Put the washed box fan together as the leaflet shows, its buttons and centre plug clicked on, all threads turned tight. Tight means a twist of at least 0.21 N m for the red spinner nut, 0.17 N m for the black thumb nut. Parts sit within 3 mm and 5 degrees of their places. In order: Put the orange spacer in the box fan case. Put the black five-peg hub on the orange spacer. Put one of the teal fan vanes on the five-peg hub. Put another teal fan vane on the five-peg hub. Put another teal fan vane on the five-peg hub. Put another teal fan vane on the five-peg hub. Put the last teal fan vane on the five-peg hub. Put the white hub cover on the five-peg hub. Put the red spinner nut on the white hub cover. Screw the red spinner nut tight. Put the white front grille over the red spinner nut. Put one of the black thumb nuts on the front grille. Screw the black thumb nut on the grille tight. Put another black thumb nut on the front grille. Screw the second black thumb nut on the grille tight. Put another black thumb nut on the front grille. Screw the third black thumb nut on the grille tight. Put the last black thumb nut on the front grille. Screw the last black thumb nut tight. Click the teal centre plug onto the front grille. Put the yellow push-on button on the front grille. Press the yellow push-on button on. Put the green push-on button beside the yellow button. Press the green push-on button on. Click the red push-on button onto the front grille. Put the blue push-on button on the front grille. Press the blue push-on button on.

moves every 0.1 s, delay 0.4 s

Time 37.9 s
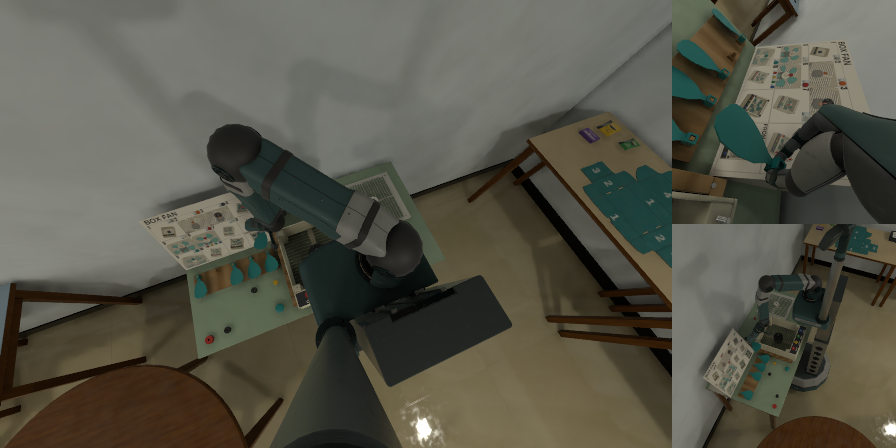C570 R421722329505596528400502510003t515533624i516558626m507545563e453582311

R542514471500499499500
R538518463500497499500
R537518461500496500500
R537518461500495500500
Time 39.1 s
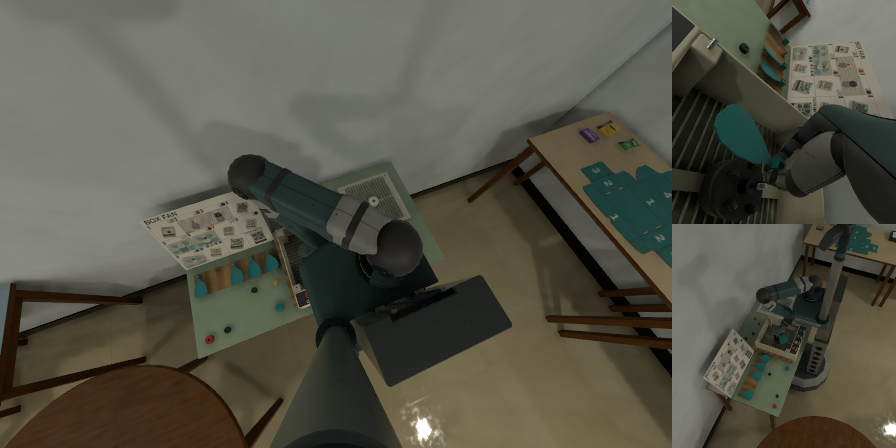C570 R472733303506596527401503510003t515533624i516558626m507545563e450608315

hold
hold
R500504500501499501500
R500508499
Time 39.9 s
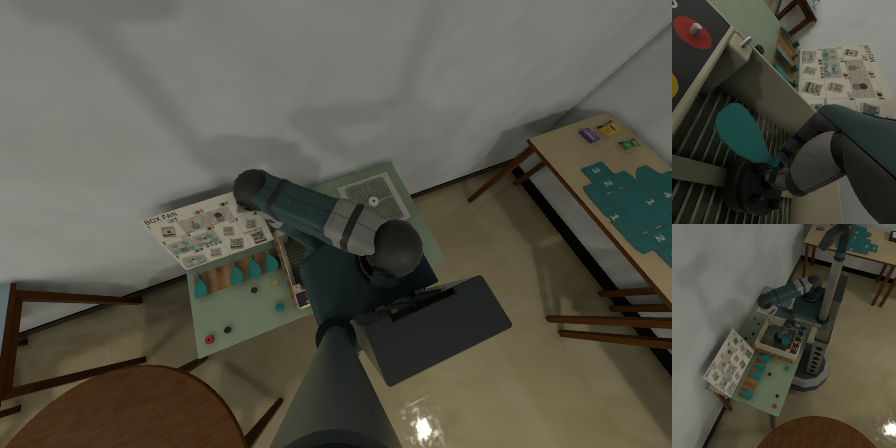C570 R474738301505596527400503507004t516533625i516558626m507545563e448618312

R500505500
R500504500
hold
R501501500
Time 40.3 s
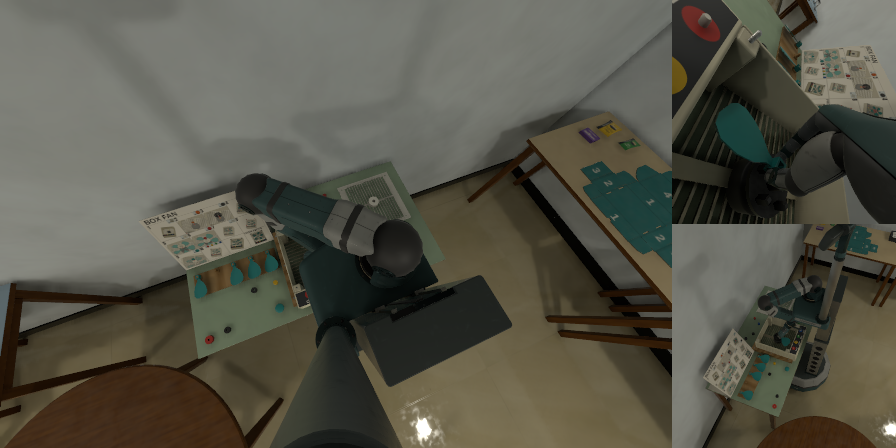C570 R474741300504596528400502507004t516533625i516558626m507545563e449621312

hold
hold
R500502500
R500505500
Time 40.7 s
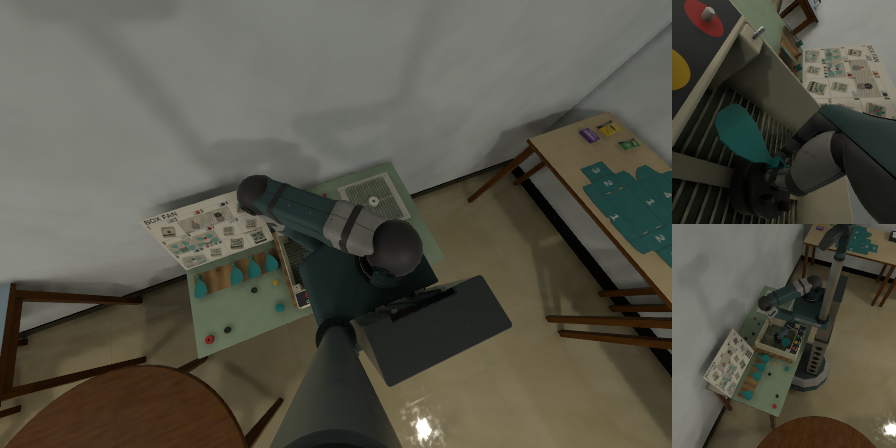C570 R474742301504596528400502507004t516533625i516558626m507545563e449623312

R500506500
R500505500t501513496i502487496
R500503500t501504499i501495499
Rt500499500i500501500
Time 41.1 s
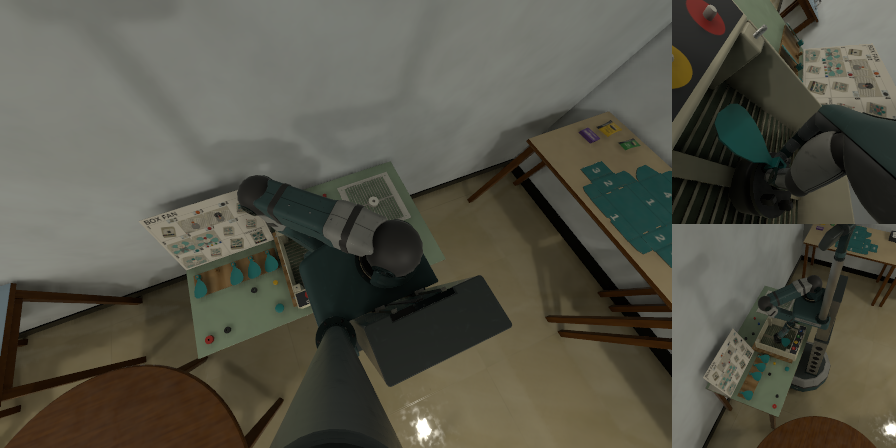C570 R474743301504596528400502507004t516533625i516558626m507545563e449623312

Rt500497500i500503500
Rt500495500i499505499
Rt500492500i499510499m500498503
Rt500495500i499507499m500499504
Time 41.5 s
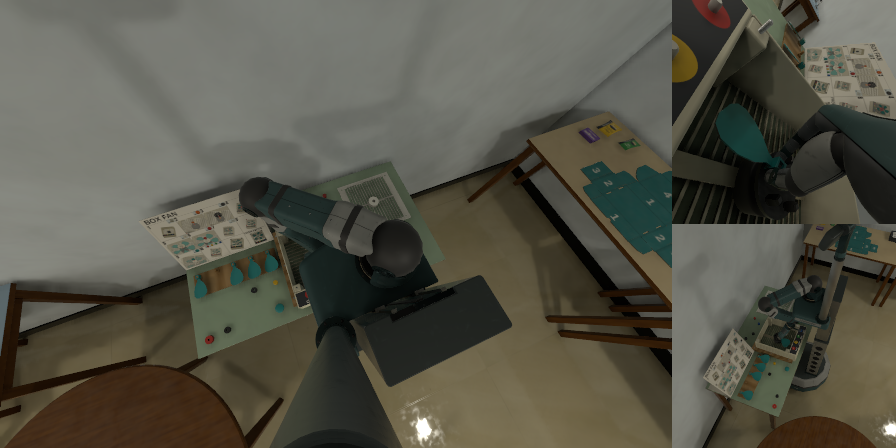C570 R474745301504596528400502507005t515532625i516559626m507545563e449625312

Rt500499500i500504500m499499508
R500500501500501500500
R501499502499505504500i500499500m500500503
R501498502497509508500m500500502
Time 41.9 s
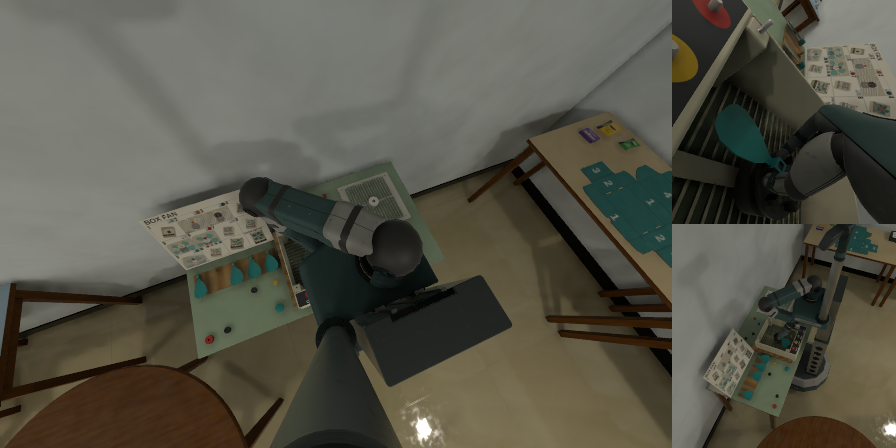C570 R474745301504596528400502507014t515526625i515566625m507544565e449625312

R502498503496512510500i500499500m500500502
R502498504496513511500
R502498504495514512500m500500502
R502498504495514513500
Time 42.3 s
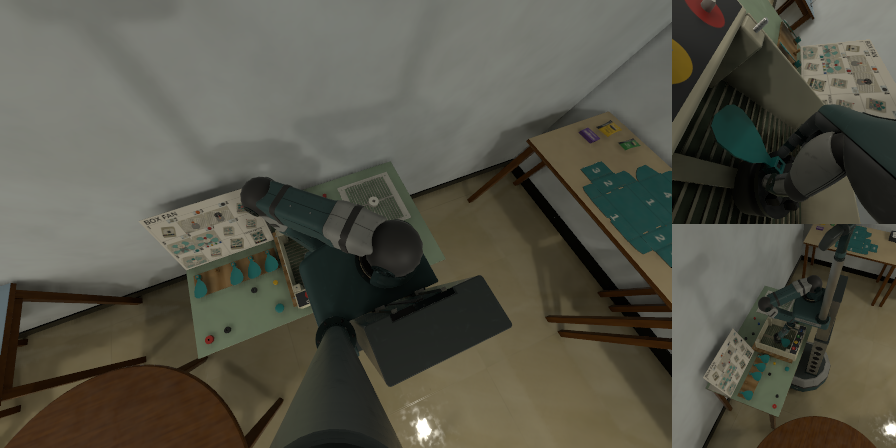C570 R474745301502596527401499511015t515526625i515568625m506543571e450626313

R503498504496513513500
R504498503496512512500m500501501
R503498503496511511500
R502499503496509510500
